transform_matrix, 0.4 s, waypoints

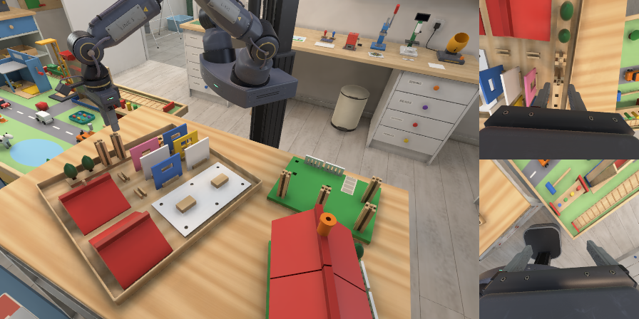R 374 -243 1049, 0 0 -100, 0 -100 0, 110. L 617 250 905, -1 0 -100, 31 -95 0, 35. Base. Camera 620 1011 1345, -40 -65 -65, -87 49 4
right matrix: 1.000 0.000 -0.002 0.374 0.000 -1.000 0.000 -0.243 -0.002 0.000 -1.000 1.049; gripper: 0.110
left matrix: 0.950 0.313 -0.008 0.617 0.313 -0.950 0.001 0.250 -0.007 -0.004 -1.000 0.905; gripper: 0.035
base: 0.000 0.000 0.000

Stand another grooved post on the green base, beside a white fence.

right matrix: 1.000 0.000 -0.001 0.373 0.000 -1.000 0.001 -0.243 -0.001 -0.001 -1.000 1.049
left matrix: 0.950 0.312 0.003 0.617 0.312 -0.950 0.000 0.252 0.003 0.001 -1.000 0.853
